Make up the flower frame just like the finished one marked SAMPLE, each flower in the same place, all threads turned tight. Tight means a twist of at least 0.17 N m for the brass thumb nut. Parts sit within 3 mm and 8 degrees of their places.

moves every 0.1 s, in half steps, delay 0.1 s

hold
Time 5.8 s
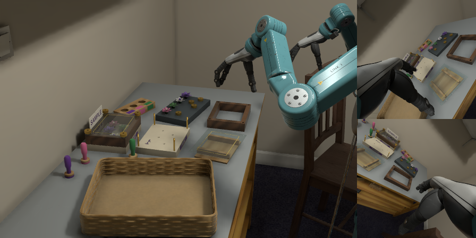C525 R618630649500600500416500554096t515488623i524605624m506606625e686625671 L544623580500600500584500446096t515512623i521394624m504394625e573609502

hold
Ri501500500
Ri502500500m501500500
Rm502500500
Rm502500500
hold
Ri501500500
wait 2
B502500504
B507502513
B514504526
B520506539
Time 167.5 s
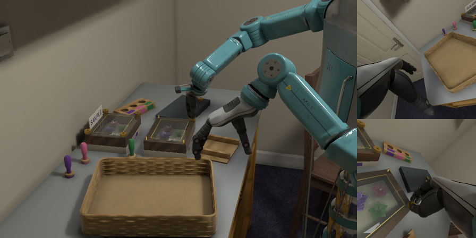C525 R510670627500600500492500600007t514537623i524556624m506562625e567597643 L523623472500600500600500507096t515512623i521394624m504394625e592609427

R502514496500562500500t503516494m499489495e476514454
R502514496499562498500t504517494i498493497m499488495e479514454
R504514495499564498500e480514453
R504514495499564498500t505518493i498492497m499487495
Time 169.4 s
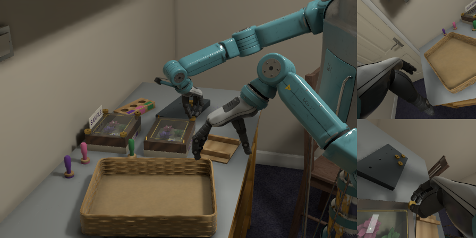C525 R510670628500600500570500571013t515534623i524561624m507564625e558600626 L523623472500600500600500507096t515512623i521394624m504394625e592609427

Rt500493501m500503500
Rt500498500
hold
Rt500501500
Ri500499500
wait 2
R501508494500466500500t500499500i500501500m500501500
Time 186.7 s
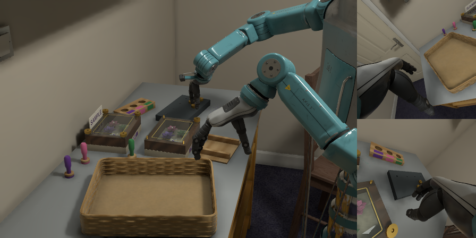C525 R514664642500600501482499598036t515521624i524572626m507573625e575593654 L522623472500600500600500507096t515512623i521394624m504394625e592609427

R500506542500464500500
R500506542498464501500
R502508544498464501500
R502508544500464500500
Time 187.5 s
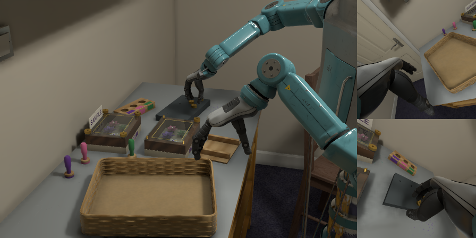C525 R514667660500600501434500575036t515521624i524572626m507573625e590586665 L522623472500600500600500507096t515512623i521394624m504394625e592609427

R500510542499464498500
R500508542500462500500
R500508542498462501500
R501508539498464501500
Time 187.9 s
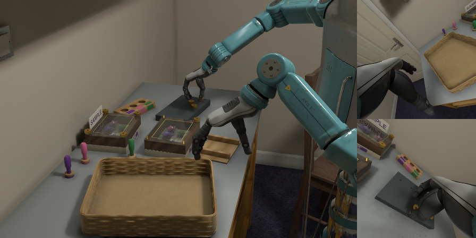C525 R514669669501600500416501554036t515521624i524572626m507573625e595583668 L522623472500600500600500507096t515512623i521394624m504394625e592609427

R500508538500466500500
R501510535500466500500
R499512532501474502500
R499520524501484502500
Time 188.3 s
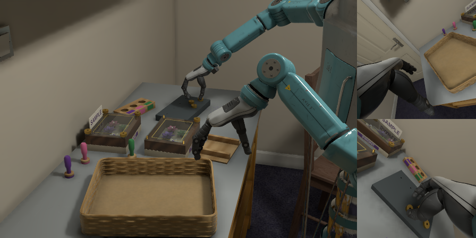C525 R514671677501600499405501532036t515521624i524572626m507573625e597582669 L522623472500600500600500507096t515512623i521394624m504394625e592609427

R499518513500492500500
hold
hold
hold
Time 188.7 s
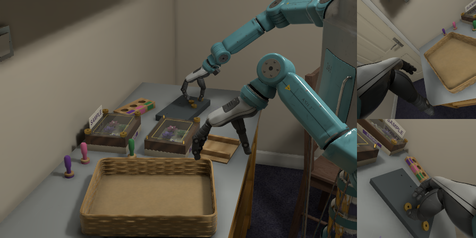C525 R514674679500600500404500527036t515521624i524572626m507573625e596583668 L522623472500600500600500507096t515512623i521394624m504394625e592609427

R503514501
R504526502501498502500
R504530502
R501526502
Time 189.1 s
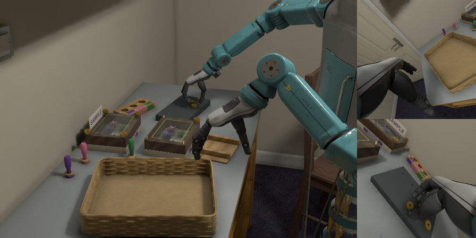C525 R514677680500600500403500526036t515521624i524572626m507573625e595585668 L522623472500600500600500507096t515512623i521394624m504394625e592609427

R500524500e486508492
R500522500
hold
R500504500
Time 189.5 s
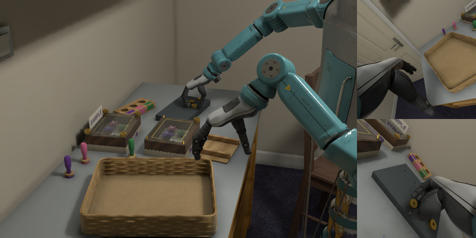C525 R515682680500600500403500526036t515521624i524572626m507573625e592587666 L522623472500600500600500507096t515512623i521394624m504394625e592610427

hold
Rt500506500i500494500m500496500
hold
Rt500506500i500494500m500496500
Rt500505500i500494500m500496500
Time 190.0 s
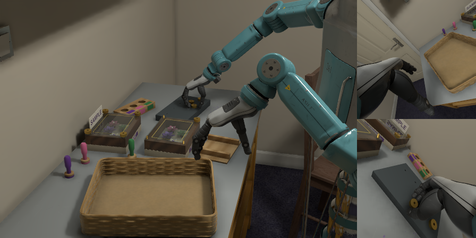C525 R514682680500600500403500526027t515526624i524567626m507569625e592587666 L522623472500600500600500507096t515512623i521394624m504394625e592609427

Rt500504500i500494500m500496500
Rt500504500i500494500m500496500
Rt500499500i500499499m500496500
Rm500495500
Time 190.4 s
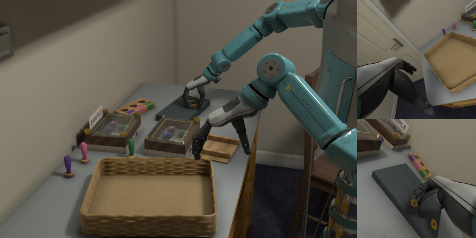C525 R514682680500600500403500526020t515529625i525563626m507565625e592587666 L522623472500600500600500507096t515512623i521394624m504394625e592610427

Rt500505499i499495499m500499500
Rt501515496i498491498m500497498
Rt501516496
Rt502517495i499491497m499495497
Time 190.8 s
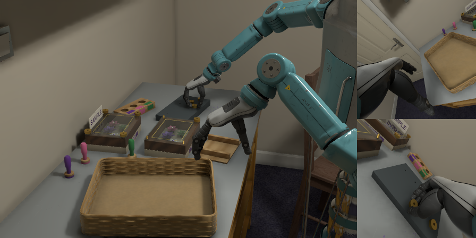C525 R514682680500600500403500526019t515529625i524561626m507564625e592587666 L522623472500600500600500507096t515512623i521394624m504394625e592610427

Rm499494497
Rt503516495i498490497
Rm500493498
hold
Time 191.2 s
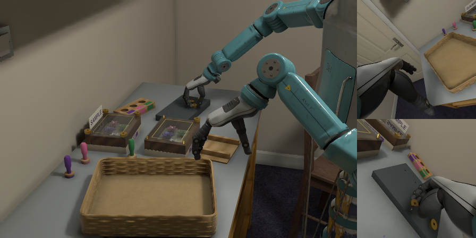C525 R514682680500600500403500526016t515531624i525560625m506564624e592587666 L522623472500600500600500507096t515512623i521394624m504394625e592610427

hold
R500480500
R500458500t502517495
R501438502i498490497m500492497
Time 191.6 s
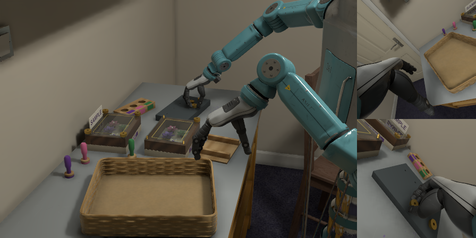C525 R514681679500600500403500526016t515531624i524560626m506564625e593587666 L522623472500600500600500507096t515512623i521394624m504394625e592610427

R500430500
R500420500t502518494i498489496
R501414497
R502428499t502519494
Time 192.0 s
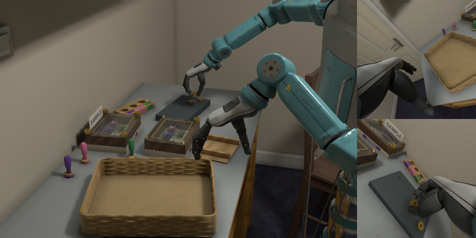C525 R514666680499600500403499526016t515531624i524560626m506564625e599579670 L522623472500600500600500507096t515512623i521394624m504394625e592610427

R500450500t502521493i498488496m500491496
R498476501
hold
R500498500i497489496
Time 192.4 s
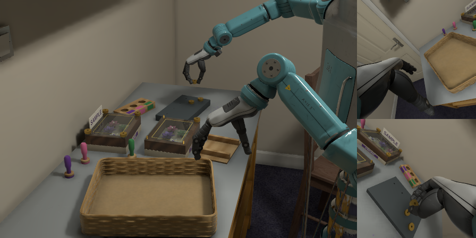C525 R515655680500600500403500526015t515531624i525559625m506564625e603575672 L522623472500600500600500507096t515512623i521394624m504394625e592609427

hold
B500500501
B504501509
B510502524
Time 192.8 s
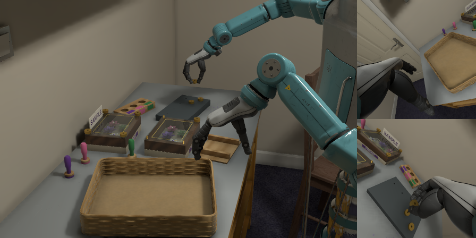C525 R514655680500600500403500526015t515531624i524559626m506564625e603575672 L523623472500600500600500508096t515512623i521394624m504394625e592610427

B516503541
B520504554
B523505562
B525505566
